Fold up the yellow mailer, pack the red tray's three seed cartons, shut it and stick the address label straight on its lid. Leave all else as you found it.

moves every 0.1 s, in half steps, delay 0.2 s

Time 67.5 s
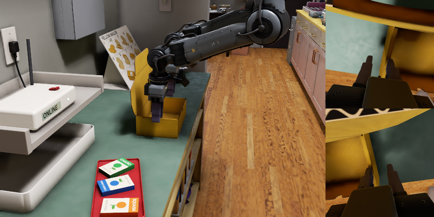C521 R510621599495600501519500598033e596534608 L497622535495600501520500598033e572534492

R504492501 L497476476498522502500
R504468501502498502500 L490486455498542500500
R502460510505480503500 L489494449498550498500
R505470522505460503500 L487496450500550498535
R507478525505450503500 L484500452500550500500
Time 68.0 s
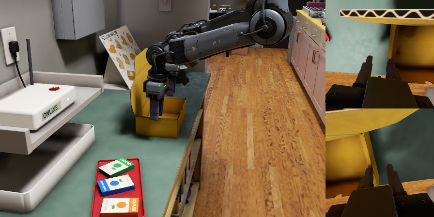C521 R510618599495600501519500598033e598534609 L496618530495600501536501593033e573534487

R509478523507448505500 L482504453498552500500
R507478523507448505500 L476506454498552500500
R507478523505450505500 L472506457500550500500
R507478523505450505500 L472508457498550498500
R507480521505454503500 L472510457498550498500
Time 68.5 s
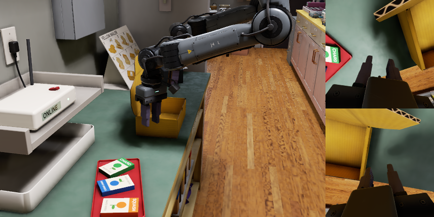C521 R512611606490599503474494596033e604533619 L491618516496600502576502565040e572534483

R503488514502472502500 L470508457500550500500
L472508457500552500500
L472508457498552500500
L470508457498550500500
L470508457498550500500
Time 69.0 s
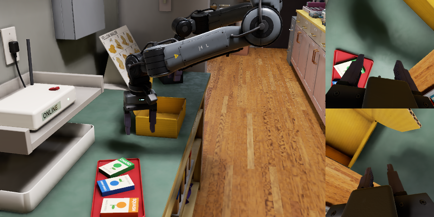C521 R514607610487599502445491583033e608532623 L483620505498600502598501521068e563534478

L472508457498550498500
L472508457498550498500
L473508459500550500500
L473508459500550500500e457484470
L472508457498552500500e457482472
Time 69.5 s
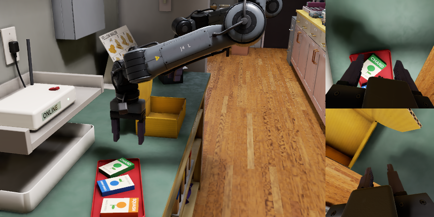C521 R513607610487599502446491583033e608532623 L475623493499600501596501472068e550531469

L473508459498552500500
L473506461500546500500
L484504475500528500500
hold
L502502502
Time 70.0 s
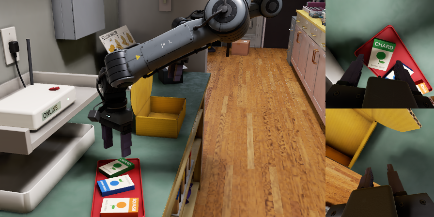C521 R513607610487599502446491583033e608532623 L468625481500600500572500431068e538526461

hold
hold
hold
L502534502500500498503
L502564502
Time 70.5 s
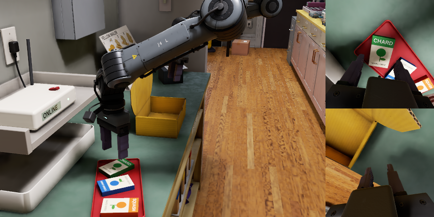C521 R513607610487599502446491583033e608532623 L467625480500600500569500428068e537526460

L502558502
L502536500500500502494
L500520498
L500512498
hold
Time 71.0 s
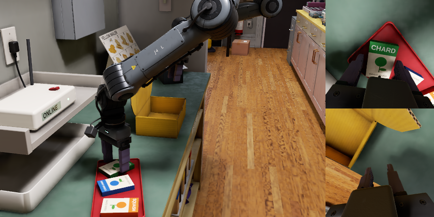C521 R513607610487599503446490583033e608532623 L468636480500600500569500428071e532526464

L500502500
L500500500500500500491
hold
hold
L500500500
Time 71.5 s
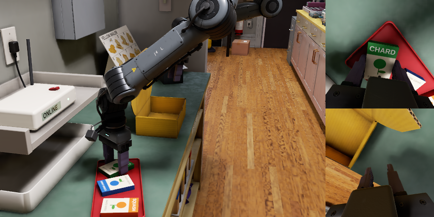C521 R513607610487599502446491583033e608532623 L468638480500600500569500428057e531526465

L500494502500500500495
L504456507
L510420516500498500500e547506473
L527430541500490498500e556514494
L545458574500482498500e555522519
L553474593500478500500e556524531
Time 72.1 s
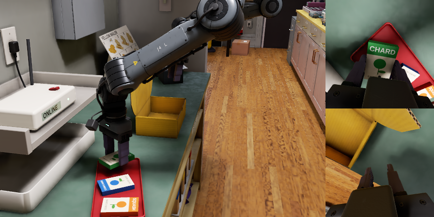C521 R513607610487599502446491583033e608532622 L468629482499600500569500428056e537526461

L555480592500474500500e555522537
L552482591500474500500e552518540
L553482593500474500500
L553480593502472500500
L551482593502474500500
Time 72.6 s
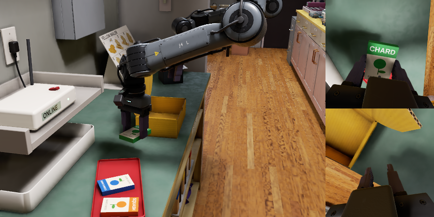C521 R513607610487599502446491583033e608532622 L482620505500600500583500444056e552532469

L543488595500474498500
L534494599500474498500
L526498603500474500500
L523502606500476500500
L520504604500482500500
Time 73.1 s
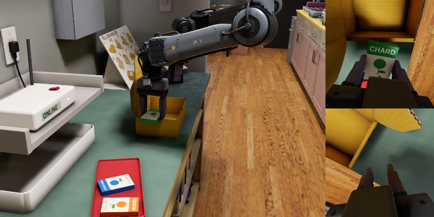C521 R513607610487599503446491583033e608532623 L494616531501600500595499468056e559534479

L517504599
L511502559500498502500
L504500518
hold
hold
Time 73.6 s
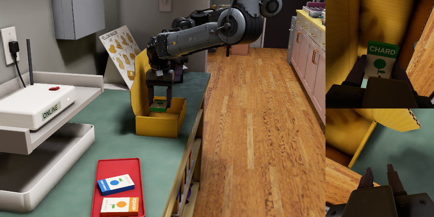C521 R513607610487599503446490583033e608532623 L500617556500600499598500481056e553535489

L500538502
L500576502
L500588500
L500582500502500500500
L500556500
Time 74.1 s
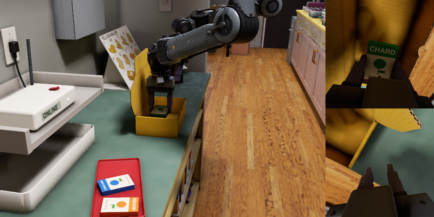C521 R513607610487599502446491583033e608532623 L500626556500600499598500481056e549535491

L500528498500500500510
L500510500500500500508
hold
L500502500
hold
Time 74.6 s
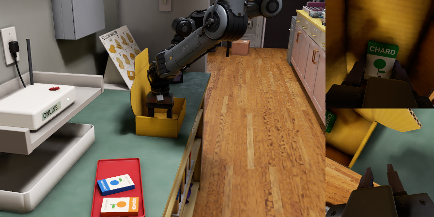C521 R513607610487599502446491583033e608532623 L500639556500600500598500481056e544534496

hold
L500492500
L500456500
L500416498
L499398494
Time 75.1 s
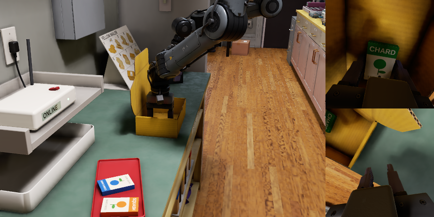C521 R513607610487599502446491583033e608532623 L500638556500600500598500481064e544534496

L499404484
L492438453500510500500
L484474417498520500506
L480496398498524498500e530498461
L480506398500528498500
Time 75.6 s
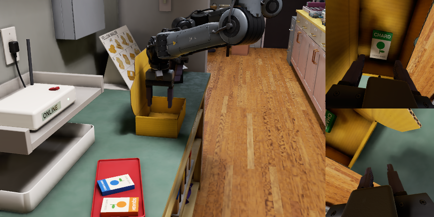C521 R513607610487599502446491583033e608532622 L499616552500600501597500478064e554535486

L480510400500530500500
L474510399500528500500
L468510400500528500500
L467512403500528500500
L465512403500528500500
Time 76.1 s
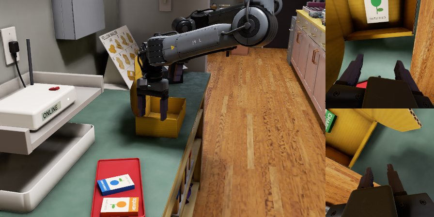C521 R513607610487599502446491583033e608532622 L493617524500600500588500453070e559534475

L465512403500528500500
L465512403500528500500
L465512403500528500500e467480454
L467512403500528500500e468478458
L467512405500530500500
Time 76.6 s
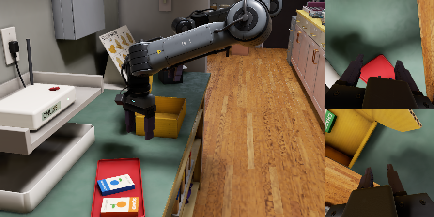C521 R513607610487599502446491583033e608532622 L483620497500600500572500431070e552530462

L465512403498530500500
L465512403500528500500
L465512403500528500500
L468512409500526500500
L480506445500516500500
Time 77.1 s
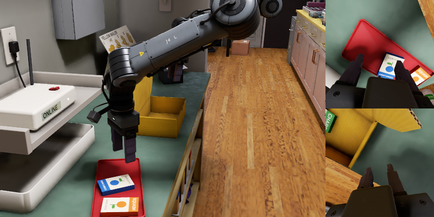C521 R513607610487599502446491583033e608532623 L474623470501600500550500414070e541522451

L494502483
hold
hold
hold
hold
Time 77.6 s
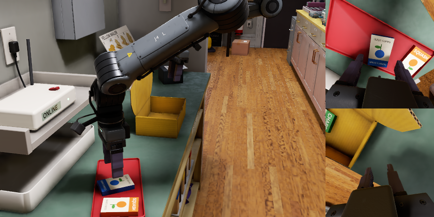C521 R513607610487599502446491583033e608532623 L469625457501600500539500408070e535518448

L500500502
L500500502
L500500502
hold
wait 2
L502534502
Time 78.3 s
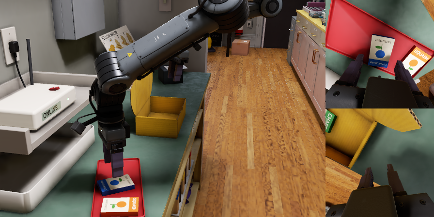C521 R513607610487599502446491583033e608532623 L469625457501600500539500408070e535518448

L502566502
L501560504
L498536500498500502492
L500520498
L502512500
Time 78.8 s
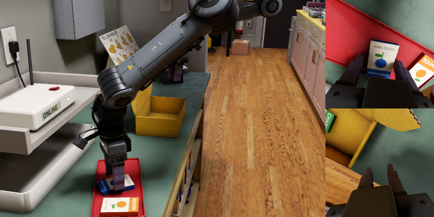C521 R513607610487599503446490583033e608532623 L469636458501600500539500408070e530520453

L500506502
hold
hold
L500500498500500500491
hold
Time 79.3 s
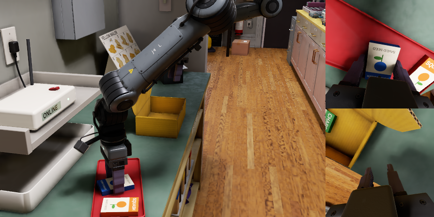C521 R513607610487599502446491583033e608532623 L469638458500600500539500408062e529521455

hold
hold
L500494502500500500496
L503458505e531500475
L507424515e550496458
L518432543500494500500e550502475
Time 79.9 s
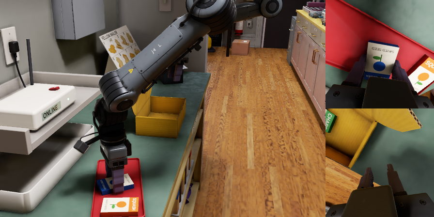C521 R513607610487599502446491583033e608532623 L469638458500600500539500408057e529521455

L527458576502486500500e544516503
L534478599502476498500
L536484599500468498500
L533486597500466500500
L535488597500466500500
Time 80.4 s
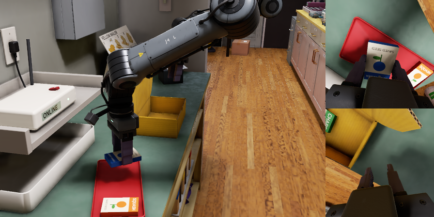C521 R513607610487599502446491583033e608532623 L475624473500600500548500412057e542523452

L535488597500466500500e542528552
L533486597502466500500e543526556
L535486597502466500500e538520553
L535486595500466500500e533516548
L533486597500466500500e528512545
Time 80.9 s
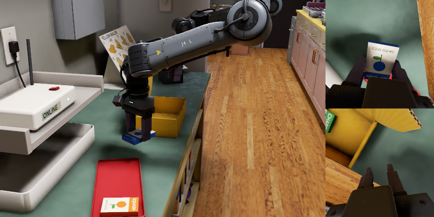C521 R513607610487599502446491583033e608532623 L484620500500600500574500433057e554531465

L533488597500468500500e520510543
L529492598500468500500
L526498599500466500500
L520500600500466500500
L520502600500470500500
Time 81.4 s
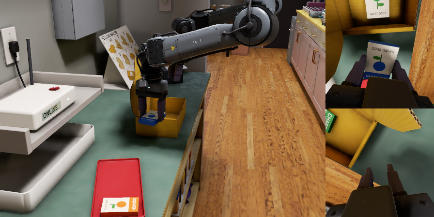C521 R513607610487599503446491583033e608532623 L494616527500600500592500460057e560534477

L520504600500482500500
L518504594
L510502557
L504500518
hold
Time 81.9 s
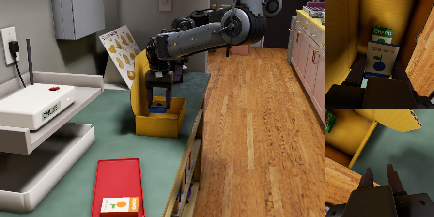C521 R513607610487599503446490583033e608532623 L499617554500600500598500481057e554535489

hold
L500530500
L500562500
L498574500
L498568500
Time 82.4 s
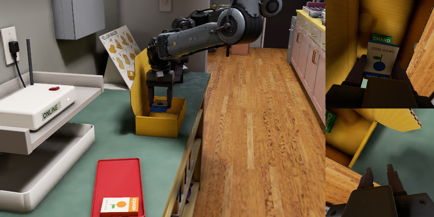C521 R513607610487599502446491583033e608532623 L500620556500600500598500481057e552535490

L500548498
L502526498500500500510
L500510500500500500509
hold
hold
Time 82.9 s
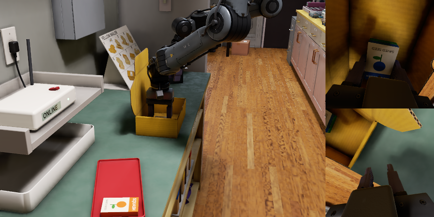C521 R513607610487599502446491583033e608532623 L500635556500600500598500481057e546534494

hold
hold
L500492500
L500452500
L499414496
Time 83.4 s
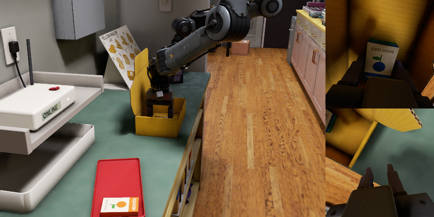C521 R513607610487599502446491583033e608532623 L500635556500600500598500481066e546534495

L496406480
L493420460500498500500
L488456435500490500500
L484490416500482500500
L482506410500472500500
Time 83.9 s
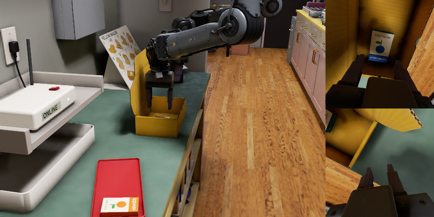C521 R513607610487599502446491583033e608532622 L499616553500600500598500481066e555535487

L483508414498466500505
L484508417498464500500
L485508419500462500500e536498496
L485506419500462500500
L485506419500464500500
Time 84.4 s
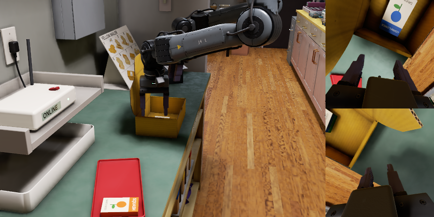C521 R513607610487599502446491583033e608532622 L494616529500600500600500508069e564534480

L482506418500464500500
L482508418498464500500
L485508419498464500500
L485506419500462500500
L485506419500462500500
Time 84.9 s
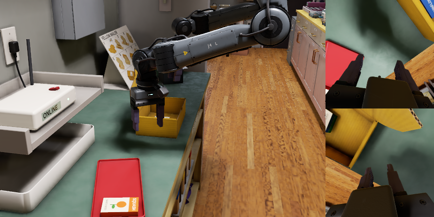C521 R513607610487599502446491583033e608532622 L490618507500600500591500542071e571534482

L483506420500464500500
L482506418498464500500
L483506420498464500500
L483506420500464500500
L485506419500464500500
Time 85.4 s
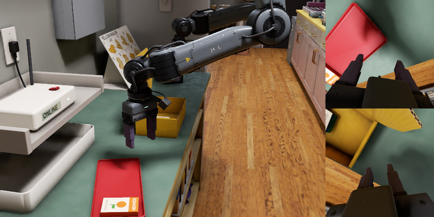C521 R513607610487599502446491583033e608532623 L485620484500600500570500571071e570534485

L482506418498464500500
L484506417498464500500
L482504418500462500500
L483506420500462500500
L483506420498464500500
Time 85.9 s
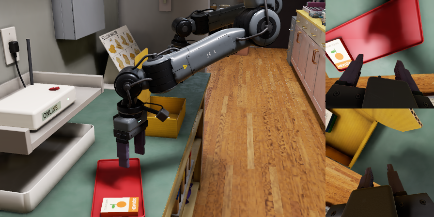C521 R513607610487599502446491583033e608532623 L481621461500600500541500591071e562535484

L484506417498464500500
L484506417500464500500
L484504426500466500500
L490502455500480500500
L499500486500494500500
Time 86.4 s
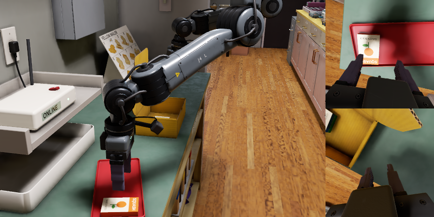C521 R513607610487599502446491583033e608532623 L476623439500600500507500600071e549534478

hold
hold
L498536502
L499570504
L500562502
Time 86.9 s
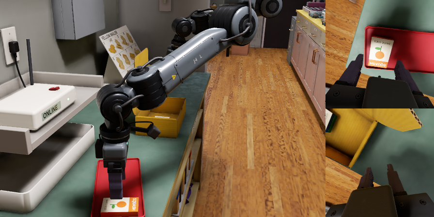C521 R513607610487599502446491583033e608532623 L475623433500600501497499600071e546533476

L500538500498498500492
L502520498
L500512502500500500500
hold
hold
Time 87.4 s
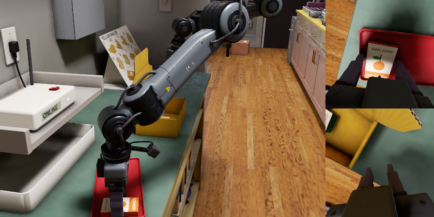C521 R513607610487599502446491583033e608532623 L475637433500600500497500600071e539530472

L502502500500500500491
hold
hold
hold
L500494502500500500495
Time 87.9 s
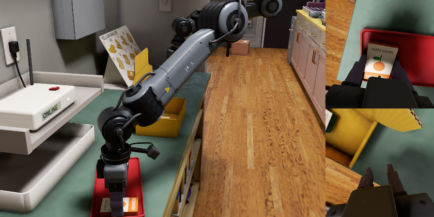C521 R513607610487599502446491583033e608532623 L475637433500600500497500600057e539530471

L501458506
L503426516
L513436548
L518462582502502498500
L522482600502504498500
L520488602500506500500
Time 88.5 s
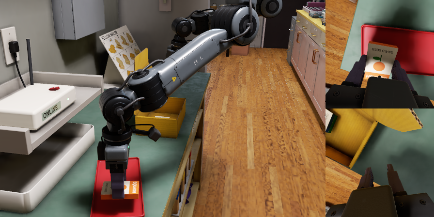C521 R513607610487599502446491583033e608532622 L476625438499600499497501600056e548533478

L520490600500506500500
L520492600500506500500
L520492600502506500500
L522492600502506500500
L520490600500506500500
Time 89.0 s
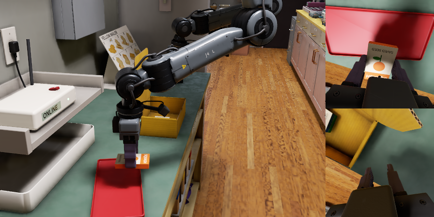C521 R513607610487599502446491583033e608532623 L481622466500600499502501600056e563535489

L520490600500508500500
L520490600500508500500
L519490598502506500500
L519492598502506500500
L520492600500506500500
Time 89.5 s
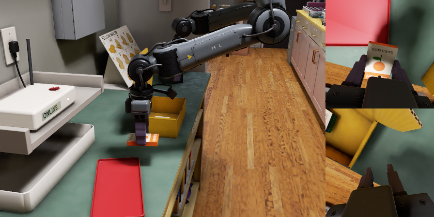C521 R513607610487599502446491583033e608532623 L487619494500600499508501600056e573534492

L520490600500506500500
L519492598500506500500
L516494601502506500500
L514498601502506500500
L514502601500506500500
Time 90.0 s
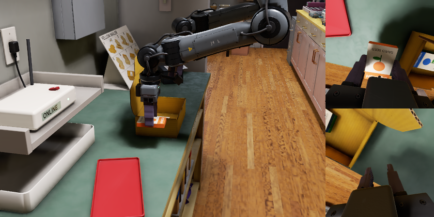C521 R513607610487599502446491583033e608532623 L493617521500600499514501599056e573534490

L511504600500506500500e467502536
L512504602
L513502597
L506500556
L501500516
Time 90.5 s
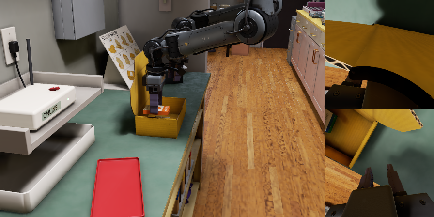C521 R513607610487599503446490583033e608532623 L497617549500600500519500598056e564535497

hold
hold
L500542502
L498580502
L500566502
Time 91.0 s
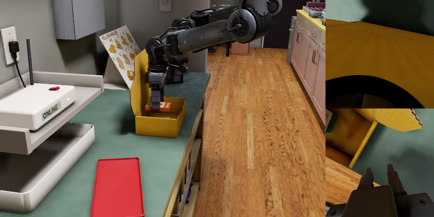C521 R513607610487599502446491583033e608532623 L498617557500600500519500598056e562535501

L500530500500500502510
L500510498500500500509
hold
L500502500
hold
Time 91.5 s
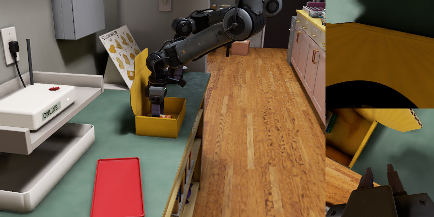C521 R513607610487599502446491583033e608532623 L498630557500600500519500598056e559534507

hold
L500492500
L497456497
L496424491500504500471
L492430473498520502500
